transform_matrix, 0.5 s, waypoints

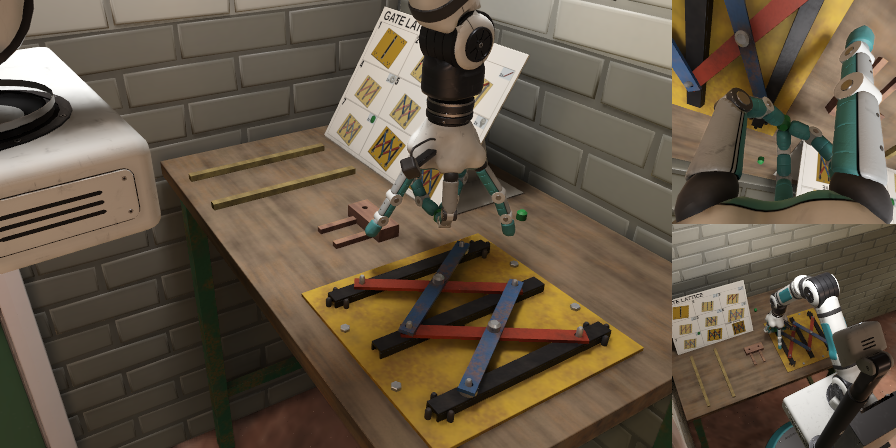R 580 -1 70, 0 0 -100, 55 84 1, 12, tips 0 -14 132, 97 -31 142, 8 11 132, -9 11 132, -90 -29 145. Base. Camera 40 -538 512, 48 71 -52, 83 -56 0
matrix: -0.836 0.549 0.004 0.580 0.549 0.836 0.004 -0.001 -0.001 0.006 -1.000 0.070; gripper: 0.012; thumb: 0.000 -0.014 0.132; index: 0.097 -0.031 0.142; middle: 0.008 0.011 0.132; ring: -0.009 0.011 0.132; little: -0.090 -0.029 0.145
base: 0.000 0.000 0.000

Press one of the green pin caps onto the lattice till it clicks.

matrix: -0.973 0.233 0.005 0.594 0.233 0.973 0.005 -0.120 -0.004 0.006 -1.000 0.061; gripper: 0.000; thumb: 0.000 -0.008 0.128; index: 0.100 -0.032 0.140; middle: 0.004 0.007 0.128; ring: -0.006 0.007 0.129
